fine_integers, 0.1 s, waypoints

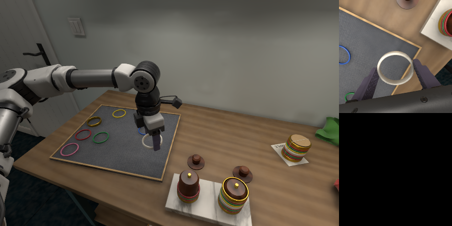R 632 -138 134, 0 1 -100, -70 -72 -1, 68. Base. Camera 285 -335 538, 75 29 -60, 34 -94 -2
63203,-13804,13430,-28998,11809,-12,6786,0,0,0

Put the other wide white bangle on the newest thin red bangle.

58748,-22022,14948,-29041,11836,-13,5995,12,1,1
